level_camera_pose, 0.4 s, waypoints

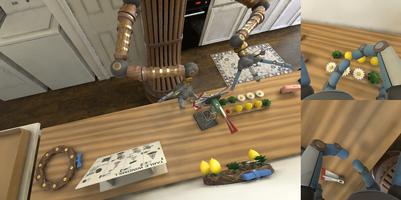R 132 903 426, -16 93 -34, 0 34 94, 20, tips 0 -20 163, 146 0 157, 0 20 163, -146 0 157. L 593 746 488, 39 39 -83, -52 -65 -55, 13, tips 0 16 163, 146 0 158, 0 -16 163, -146 0 158. Base. Camera 1754, -8 88 46, 100 9 0
R533726357484593466500534594020t500500500i500500500m500500500r500500500 L648686372539539417448435445013t500500500i500500500m500500500r500500500 B500500500

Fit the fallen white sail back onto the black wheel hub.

R533727356485593466500534594020 L648686372539538417448435445014t500499500
